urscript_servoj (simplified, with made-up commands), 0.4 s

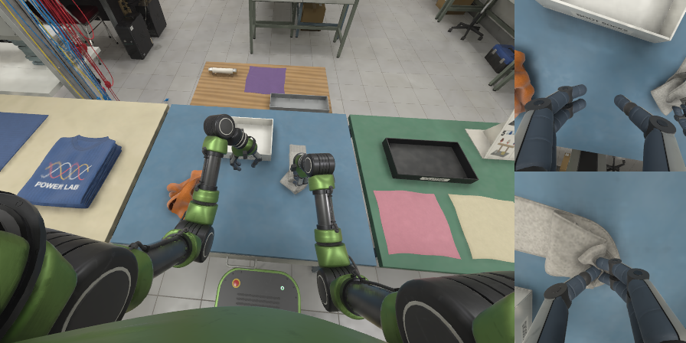R joints -10 3 109 9 -72 168, 532 -124 848, 0 1 -100, -92 -39 -1, 0, tips 0 -8 146, 12 3 147, -12 3 147. L joints -8 16 106 39 -103 123, 541 92 921, 0 0 -100, 18 -98 0, 40, tips 0 29 145, 12 -28 146, -12 -28 146. Torso joints 610. Base. Camera 102 6 1601, 52 5 -85, 9 -100 0
right: servoj([-0.1748, 0.0544, 1.8977, 0.1555, -1.2618, 2.9258])
right: rq_move(255)
right: set_thumb([0.000, -0.008, 0.146])
right: set_index([0.012, 0.003, 0.147])
right: set_middle([-0.012, 0.003, 0.147])
left: servoj([-0.1314, 0.2717, 1.8414, 0.6796, -1.7952, 2.1526])
left: rq_move(175)
left: set_thumb([0.000, 0.029, 0.145])
left: set_index([0.012, -0.028, 0.146])
left: set_middle([-0.012, -0.028, 0.146])
set_torso([0.610])
set_base([0.000, 0.000, 0.0000])

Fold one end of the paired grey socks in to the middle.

right: servoj([-0.1745, 0.0487, 1.9029, 0.1561, -1.2609, 2.9253])
right: rq_move(245)
right: set_thumb([0.000, -0.021, 0.145])
right: set_index([0.012, 0.018, 0.146])
right: set_middle([-0.012, 0.018, 0.146])
left: servoj([-0.1310, 0.2757, 1.8370, 0.6867, -1.8063, 2.1397])
left: rq_move(86)
left: set_thumb([0.000, 0.054, 0.146])
left: set_index([0.012, -0.053, 0.146])
left: set_middle([-0.012, -0.053, 0.147])
